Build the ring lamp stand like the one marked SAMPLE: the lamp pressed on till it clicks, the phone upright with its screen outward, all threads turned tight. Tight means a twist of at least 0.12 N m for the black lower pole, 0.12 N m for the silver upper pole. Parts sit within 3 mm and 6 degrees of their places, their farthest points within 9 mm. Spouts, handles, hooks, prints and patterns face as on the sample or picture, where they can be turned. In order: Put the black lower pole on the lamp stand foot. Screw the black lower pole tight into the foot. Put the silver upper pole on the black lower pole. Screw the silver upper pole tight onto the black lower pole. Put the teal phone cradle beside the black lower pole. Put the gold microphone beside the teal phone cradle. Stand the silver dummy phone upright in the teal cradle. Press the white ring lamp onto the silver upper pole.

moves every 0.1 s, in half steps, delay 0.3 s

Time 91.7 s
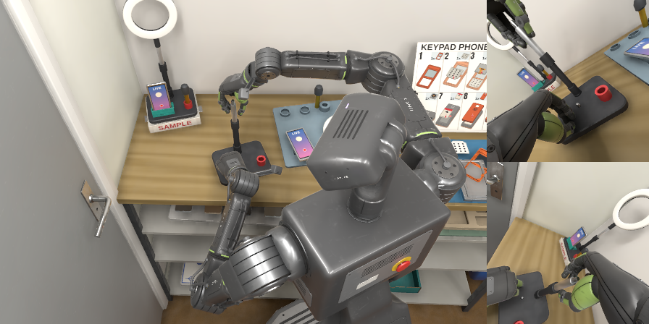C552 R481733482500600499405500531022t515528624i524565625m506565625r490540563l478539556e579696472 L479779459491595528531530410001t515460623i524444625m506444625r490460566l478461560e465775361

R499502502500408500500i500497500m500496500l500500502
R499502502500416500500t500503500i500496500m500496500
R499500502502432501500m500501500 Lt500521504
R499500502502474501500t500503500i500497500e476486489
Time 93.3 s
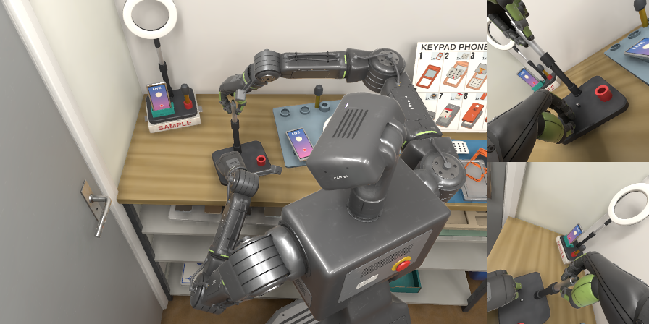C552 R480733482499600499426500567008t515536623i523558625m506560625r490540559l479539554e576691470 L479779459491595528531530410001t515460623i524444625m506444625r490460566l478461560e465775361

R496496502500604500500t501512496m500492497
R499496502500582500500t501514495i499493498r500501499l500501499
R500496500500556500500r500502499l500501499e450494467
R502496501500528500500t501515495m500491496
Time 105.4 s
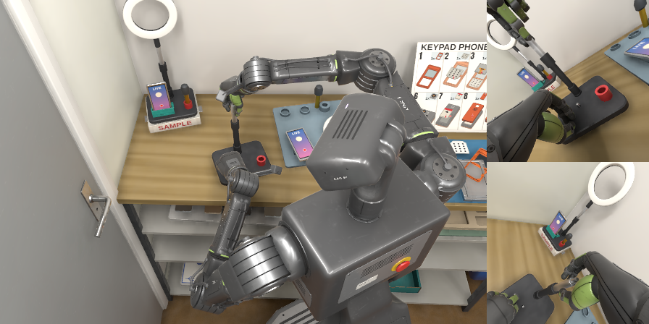C552 R480733482500600500426501567018t515531624i524562625m506564625r490541557l478541551e577692471 L479779459491595528531530410001t515460623i524444625m506444625r490460566l478461560e465775361

R501502503500410500500t500504501i500497501m500495500r500500505l500500504
R501500503500410500500
R499500502500408500500t500506500i500494500m500495500
R499502502502418501500t500502499i499498499m500499499 Lt500520505
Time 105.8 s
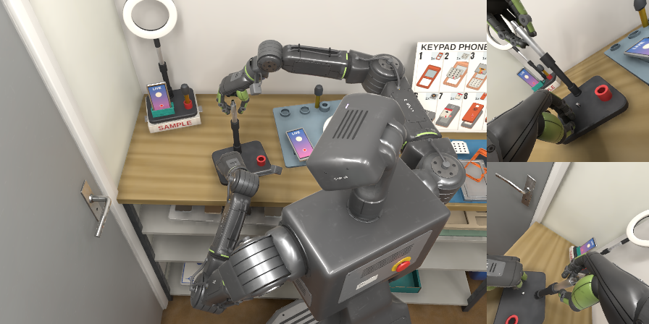C552 R481733482499600499400499505021t515529624i524565625m506565625r490540562l479539556e577700472 L479779459491595528531530410001t515460623i524444625m506444625r490460566l478461560e465775361

R500500500502436501500t501506498i499497499m500498499r500500499l501500499
R500500500501478498500t501512496i499495498m500495498r500500497l501500497
R500500500501526498500t501509497i499496499m500496498
R502498501502564501500t500507498i500499499m500498499r500500497 Lt499521504
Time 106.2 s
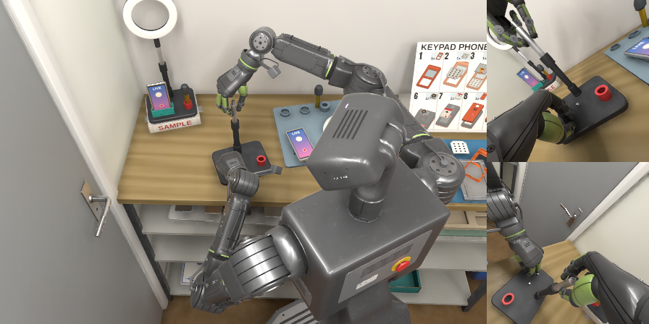C552 R480733483499600499416498446012t515534624i524560625m506561625r490540566l478539559e563702467 L479779459491595528531530410001t515460623i524444625m506444625r490460566l478461560e465775361

R502498501501586503500t500508497i500499499m499497498r500500497l500500498
R500498500499592502500t501510497i499497499m499495498l500500498 Lt499522503
R498498499499592502500t501511496i499495498m499493497r500500497l500501498
R497498498499590502500t501512496i499494498r500501497l501501498 Lt499523503
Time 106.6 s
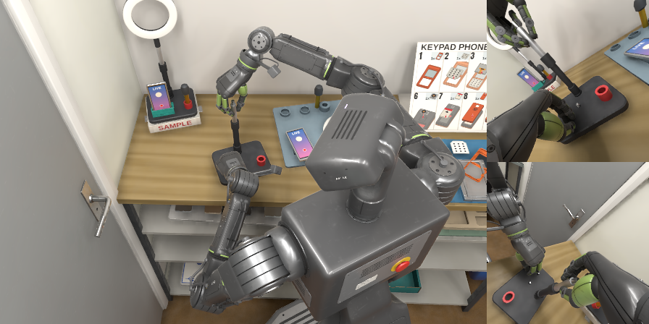C552 R481733483500600500405499468009t515536624i523559625m507561625r490540563l479539556e573702471 L479779459491595528531530410001t515459624i524444625m506444625r490460566l478461560e465775361

R497498498499590502500t501513495i499493498m500492497l500501498e502454497 Lt499523504
R497496501498590499500i499494498r500501497l500501498 Lt499523504
R497496501498594499500t502511496l500501498e460456484 Lt499523504
R497498501500604500500t503509497i499497499m500493497r500501498 Lt499524504
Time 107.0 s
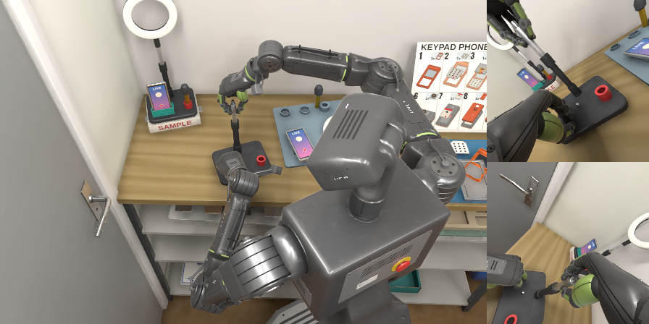C552 R480733482499600500406499534008t515537623i523558624m506561625r490540559l479540554e579696472 L479779459491595528531530410001t515460623i524444625m506444625r490460566l478461560e465775361

R496496502500612500500
R498496503499614502500t506510497r500501499e408478458
R499496502502602501500r499502499
R501496503500578500500t508513496i499497499m499492496 Lt499523504
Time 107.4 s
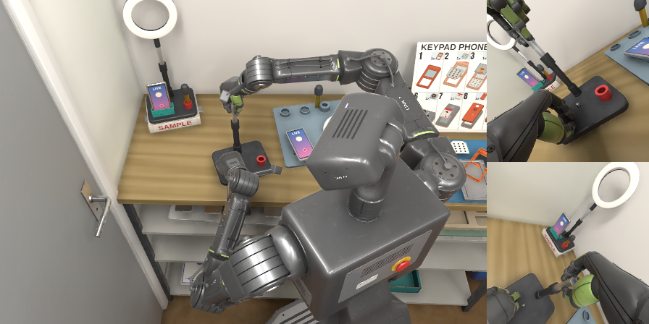C552 R480733482500600499452500588008t512536623i523557624m506561625r490541557l478542551e567689467 L479779459491595528531530410001t515460623i524444625m506444625r490460566l478461560e465775361

R502498501500550500500t507515495i499496499m499491496
R502498501500522500500t505512496i499497499 Lt499522505
Rt505514496
Rt506515495i499496498m499489495 Lt498521505
